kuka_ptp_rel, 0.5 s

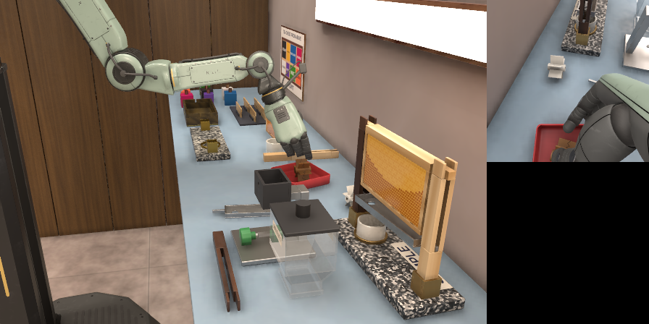R joints 15 21 76 -12 -74 98, 706 -178 906, 50 31 -81, -11 -90 -42, 14, tips 19 33 149, 20 80 150, 8 52 83, -13 48 76. Torso joints 779. Camera 219 -1284 1348, 25 89 -37, 96 -27 -1

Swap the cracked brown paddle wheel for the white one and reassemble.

PTP_REL {A1 4.45, A2 4.00, A3 -7.98, A4 -9.33, A5 10.92, A6 -8.45}
GRIP(28.7)
SET_thumb({thumb_x -0.1, thumb_y -5.9, thumb_z 0.0})
SET_index({index_x -0.2, index_y 5.6, index_z 0.1})
SET_middle({middle_x 0.6, middle_y -1.3, middle_z 5.4})
SET_ring({ring_x -0.7, ring_y 0.1, ring_z 1.2})
